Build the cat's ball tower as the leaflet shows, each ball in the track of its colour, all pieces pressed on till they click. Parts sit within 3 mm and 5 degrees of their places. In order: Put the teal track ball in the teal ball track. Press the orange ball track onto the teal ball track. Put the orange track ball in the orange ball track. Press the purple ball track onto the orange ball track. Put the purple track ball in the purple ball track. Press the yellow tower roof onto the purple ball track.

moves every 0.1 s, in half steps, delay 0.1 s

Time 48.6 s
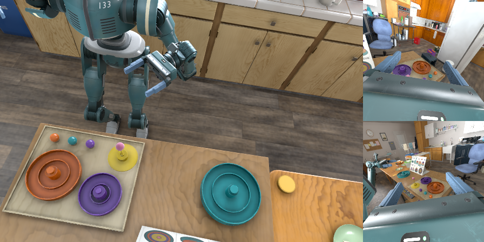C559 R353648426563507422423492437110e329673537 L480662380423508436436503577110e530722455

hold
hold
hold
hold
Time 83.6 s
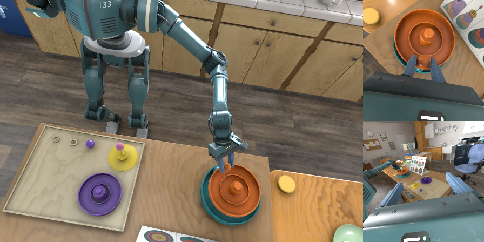C559 R353648426563507423423492437110e329673537 L570719332528584454415499448034e556684432

hold
L499516497
L497532496
L497542496
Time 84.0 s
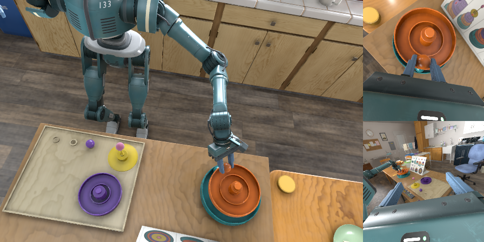C559 R353648426563506423423492437110e329673537 L570721332528584454415500448034e556684432

L498542499
L500532500
L500522500
L500512500
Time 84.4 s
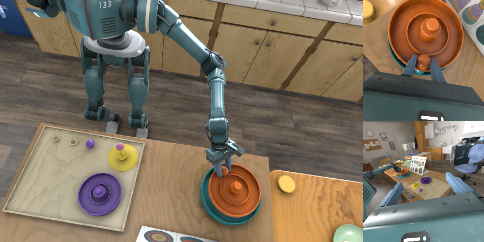C559 R353648426563506423423492437110e329673537 L569729332528584454415500448034e555687432

hold
hold
L500500500500500500512
hold
hold
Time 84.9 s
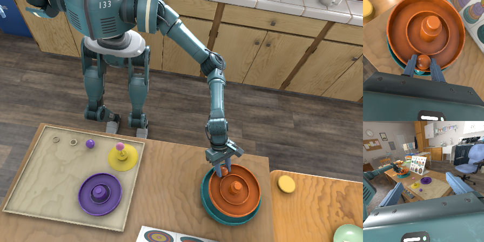C559 R353648426563506423423492437110e329673537 L569730332528584454415500448035e554688432

hold
hold
hold
L500480500
L495462497
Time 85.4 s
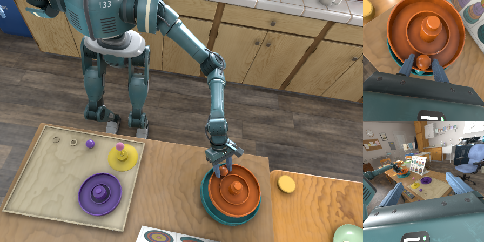C559 R353648426563506423423492437110e329673537 L569730332528584454415500448046e554688432

L470454492500506500500
L444458487500514500500
L419470479500518500500
L400484477500522500500
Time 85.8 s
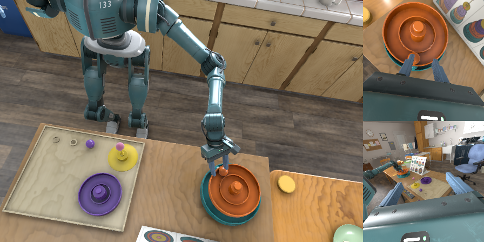C559 R353648426563506423423492437110e329673537 L561720330525584452411500454046e555686431

L392494475500524500500
L392498475500522500500
L391500477500522500500
L391500477500524500500e458522467
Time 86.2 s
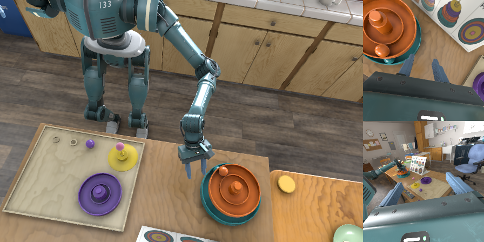C559 R353648426563506423423492437110e329673537 L537719324516584448405500469046e549689424

L393502478500524500500
L390504479497522501500
L392506480497522501500
L392504480500524500500
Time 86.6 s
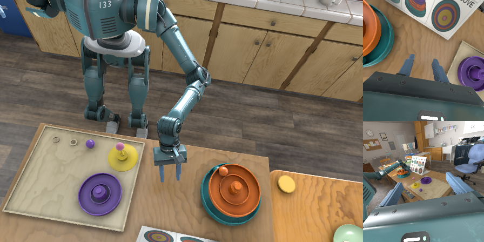C559 R353648426563507423423492437110e329673537 L513720319507584446401500487046e539693417

L391506481500524500500
L391508481499524502500
L393510482499524502500
L393512482500522500500
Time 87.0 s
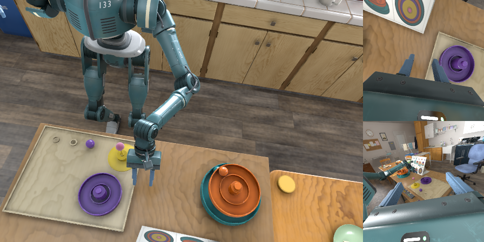C559 R353648426563507423423492437110e329673537 L489721315497584445400499505046e528694409

L392514484498522499500
L392514484497522501500
L400518487499522502500
L410520488500520500500
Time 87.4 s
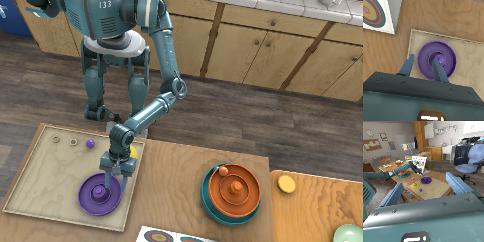C559 R353648426563507422423492437110e329673537 L465725311487583446403500522046e514694403

L431524491500516500500
L455522496500510500500
L480514499499504502500
L494504499
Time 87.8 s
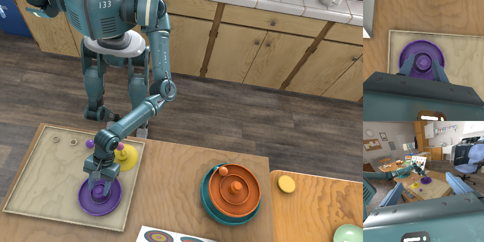C559 R353648426563507422423492437110e329673537 L452729309482583448405500532046e504694400

hold
hold
L499516502500500500514
L498532504
L498540504e490520511
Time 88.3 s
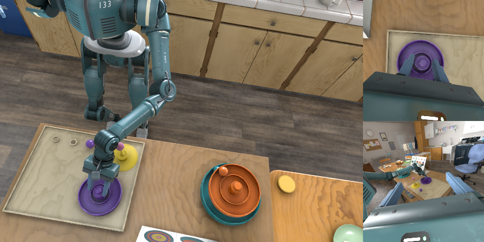C559 R353648426563506423423492437110e329673537 L451731309482583447405500532046e504695400

L499540502
L500534500
L500524500
L500512500
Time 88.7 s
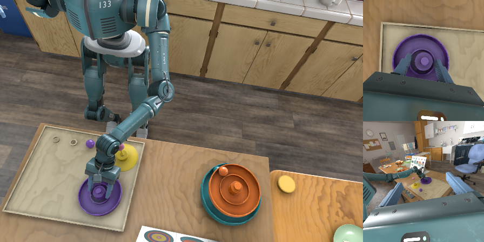C559 R353648426563506423423492437110e329673537 L451739310482583448405500532060e502698402

hold
hold
L500500500500500500460
L500500500500500500460
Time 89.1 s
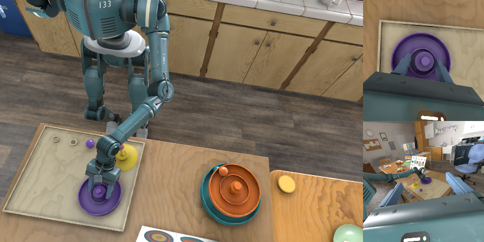C559 R353648426563506423423492437110e329673537 L451741310482583447405500532060e502699402

L500500500500500500460
L500500500500500500460
L500500500500500500490
L500500500500500500490
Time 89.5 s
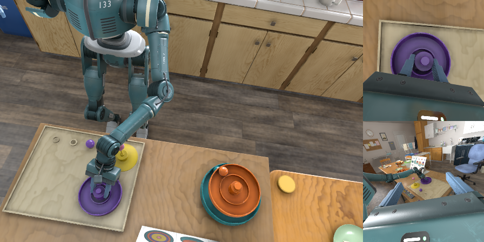C559 R353648426563506423423492437110e329673537 L451741310482583447405500532042e502699402

L500500500500500500490
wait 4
L503480499
L511462501500498500500
L535446501498492499500
L561442502500486500500
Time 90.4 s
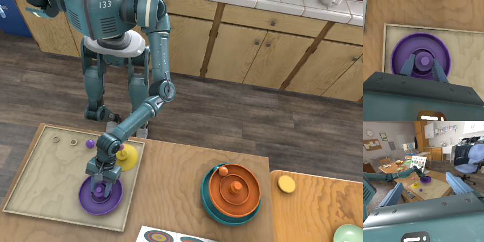C559 R353648426563506423423492437110e329673537 L453736310482583447405500531042e503697402

L581444501500484500500
L592450502500482500500
L598456505500480500500
L600460504501480498500
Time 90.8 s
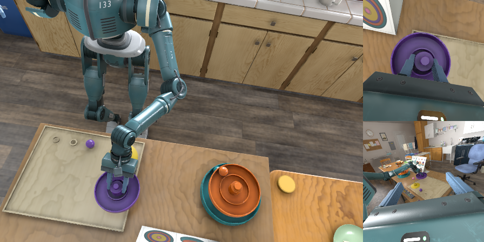C559 R353648426563506423423492437110e329673537 L472724311490583445402500518042e515695403

L602464504501480498500
L603464503500480500500
L605468504500480500500
L605472504500480500500
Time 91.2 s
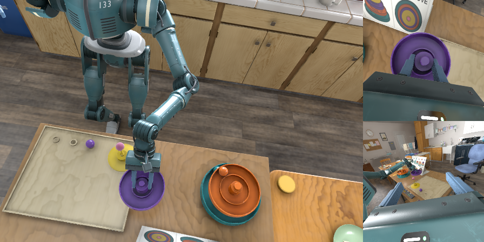C559 R353648426563506423423492437110e329673537 L494716312498583444400500503042e526691406

L605474504500480500500
L607476504500480500500e535488519
L607478504500480500500
L607484504501480498500
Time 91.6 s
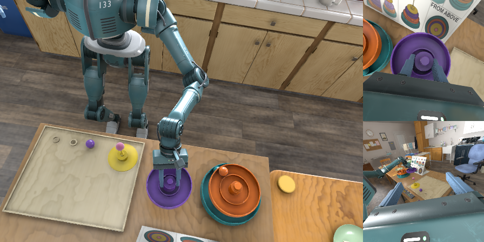C559 R353648426563506423423492437110e329673537 L518710313507583445401499487042e536688410

L607484504499480497500
L607486504498480499500
L607490504500480500500
L609492503500480500500
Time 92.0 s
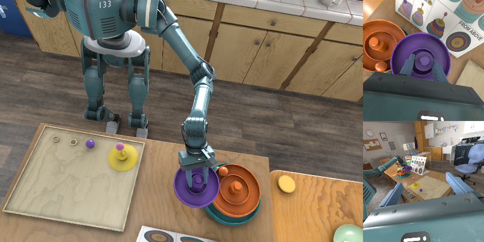C559 R353648426563506423423492437110e329673537 L542707314515583446404500472042e542684414

L607496503500480500500
L607500504501478498500
L600506504499480497500
L591510504498482499500
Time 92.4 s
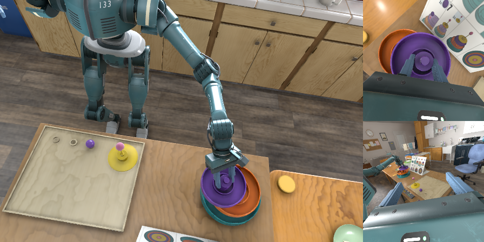C559 R353648426563506423423492437110e329673537 L566707314524583450410500457042e545680415

L569514504500486500500
L544516501501492498500
L520512501499496497500
L504504500
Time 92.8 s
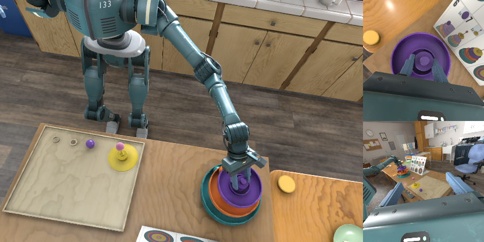C559 R353648426563506423423492437110e329673537 L579710315528583452414500450042e545677414

hold
hold
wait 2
L499502502
L499506502
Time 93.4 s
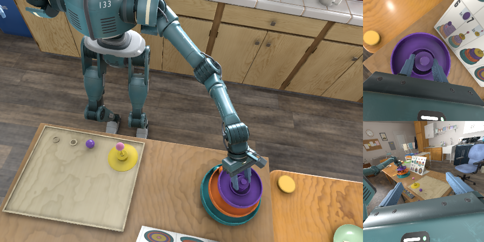C559 R353648426563506423423492437110e329673537 L579710315529583452414501449042e545677414

L499508502
L499510502
L499510502
L500510500
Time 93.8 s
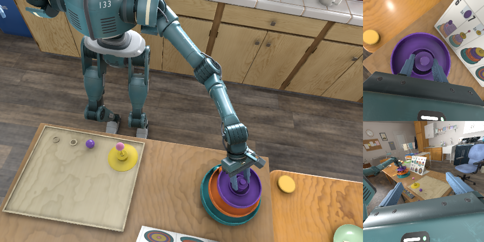C559 R353648426563506423423492437110e329673537 L579712316529583452414501449042e546678414

L500510500
L500512500
L500510500
L500510500
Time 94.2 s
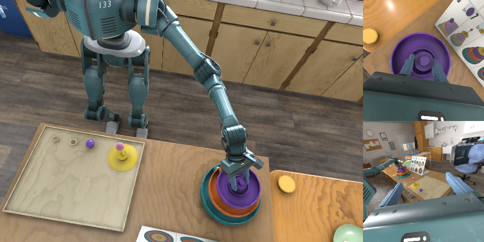C559 R353648426563507423423492437110e329673537 L579715316529583452414501449042e545679415

L499512502
L500516500502500501500
L500520500
L500524500
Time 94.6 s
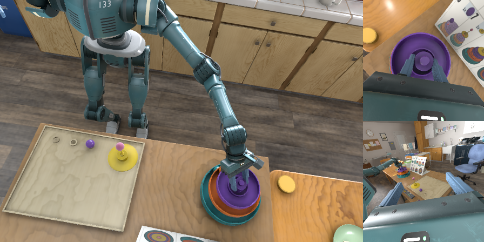C559 R353648426563506423423492437110e329673537 L579715316528583451414499449042e545679415

L500528500
L500532500
L500536500
L500540500
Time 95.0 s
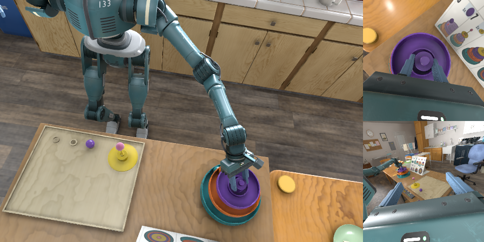C559 R353648427563506423423492437110e330673537 L579715316529582451414500449042e545680415

L500544500
L502506496502500501500
L501506498
hold
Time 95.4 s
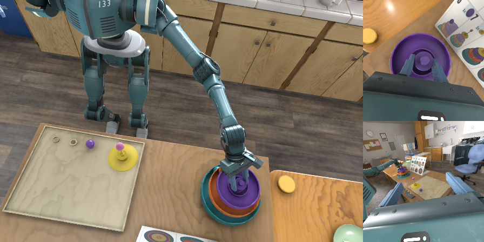C559 R353648427563506422423492437110e330673538 L579715316529582450414500449042e546680415

hold
hold
hold
L498500499504502502500
L498496499
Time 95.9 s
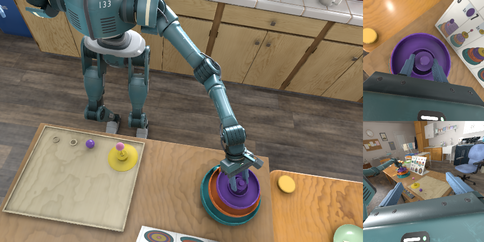C559 R353648426563506423423492437110e329673537 L579715316529582450414500449042e546680415

hold
hold
L500498500500500500500
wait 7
L500498500500500500513
L500500500
